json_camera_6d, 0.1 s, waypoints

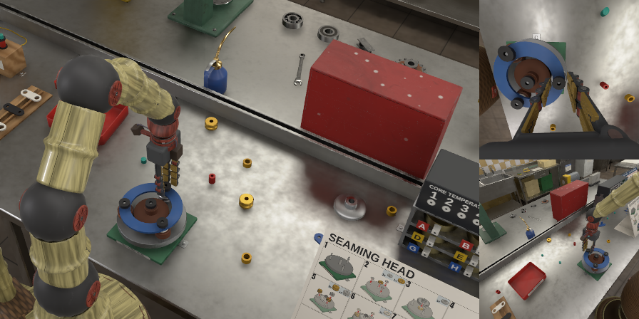R -200 65 1763, -6 68 73, 44 -64 62, 37. Base. Camera 1467, 5 -68 -73
{"arm": {"position": [-0.200, 0.065, 1.763], "rotation": [-0.895, -0.361, 0.264, 0.443, -0.643, 0.625], "gripper": 0.037}, "base": [0.000, 0.000, 0.000]}

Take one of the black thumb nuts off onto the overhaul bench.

{"arm": {"position": [-0.200, 0.065, 1.763], "rotation": [-0.895, -0.360, 0.263, 0.442, -0.643, 0.625], "gripper": 0.019}, "base": [0.001, 0.000, 0.000]}
